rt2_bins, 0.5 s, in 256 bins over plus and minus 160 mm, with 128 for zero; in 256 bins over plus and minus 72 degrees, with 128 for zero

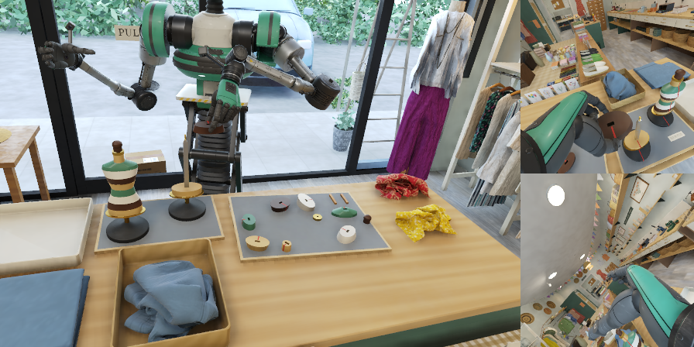R 383 -350 476, 54 83 17, 80 -56 22, 96, tips 15 -12 123, 21 106 124, 4 106 125, -13 107 122, -28 104 102. L 443 64 310, 14 -39 -91, -94 -33 0, 33, tips 15 -13 124, 16 -77 125, 6 -45 63, -10 -43 56, -22 -41 51. Base. Camera 1429 239 697, -88 -2 -48, -6 100 7

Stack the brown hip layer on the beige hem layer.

0 128 128 128 128 128 128 0 128 128 128 128 128 128 128 128 128 128 128 128 128 128 128 143 86 127 128 128 129 209 128 128 128 128 128 128 128 128 128 128 128 128 128 128 128 128 128 128
